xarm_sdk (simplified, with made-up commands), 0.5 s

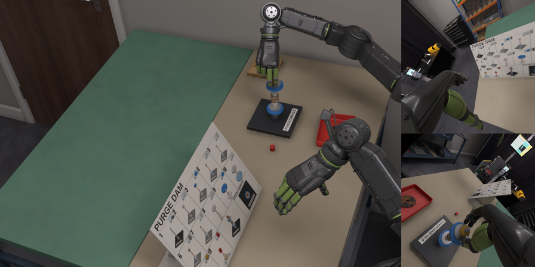R 399 -559 198, 1 1 -100, 37 93 2, 30, tips 15 24 124, 24 69 125, 6 69 125, -10 40 66, -22 38 59. L 527 75 364, 0 0 -100, -100 0 0, 96, tips 15 12 123, 21 -106 124, 4 -106 125, -13 -107 122, -28 -104 102. Base. Camera 838 887 1459, -8 -71 -70, -97 21 -10
right.set_servo_cartesian([399.3, -559.2, 197.8, 179.1, 0.4, 158.5])
right.set_gripper_position(268)
right.move_thumb(14.6, 24.0, 124.0)
right.move_index(23.7, 69.4, 125.5)
right.move_middle(6.2, 69.2, 125.0)
right.move_ring(-9.8, 39.8, 65.8)
right.move_little(-21.5, 38.5, 59.2)
left.set_servo_cartesian([526.7, 75.2, 363.7, 179.9, 0.1, -90.0])
left.set_gripper_position(850)
left.move_thumb(15.0, 12.0, 123.1)
left.move_index(21.1, -105.6, 124.2)
left.move_middle(3.9, -106.2, 125.3)
left.move_ring(-12.6, -106.9, 121.5)
left.move_little(-28.2, -104.4, 102.2)
base.move(0.0, 0.0, 0.0)

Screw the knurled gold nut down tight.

right.set_servo_cartesian([397.8, -559.8, 197.4, 179.4, 0.1, 159.2])
right.move_thumb(13.9, 23.7, 124.0)
right.move_index(24.4, 70.0, 125.6)
right.move_middle(6.2, 69.1, 125.0)
right.move_ring(-9.9, 39.9, 65.9)
right.move_little(-21.3, 38.5, 59.3)
left.set_servo_cartesian([525.2, 74.9, 364.3, 180.0, 0.1, -90.0])
base.move(0.1, 0.0, 0.0)
